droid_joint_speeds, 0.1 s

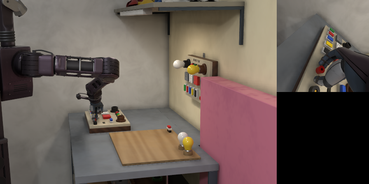R joints 85 41 -114 110 51 -39 46, 470 -51 55, -5 -5 -100, 74 67 -7, 29, tips 13 18 104, 21 60 105, 5 59 105, -9 35 49, -18 34 44. Torso joints 711. Base. Camera -833 -1565 564, 72 67 -18, 68 -74 -2

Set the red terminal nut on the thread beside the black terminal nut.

[0.60, -0.41, -0.80, -0.47, 2.38, 0.76, -2.86, 0.63, 0.000, 0.000, 0.000, 0.000, -0.028, 0.005, 0.000, 0.000, 0.000, 0.000, 0.016, -0.014, -0.011, 0.007, -0.007, -0.005, 0.000, 0.000, 0.00]
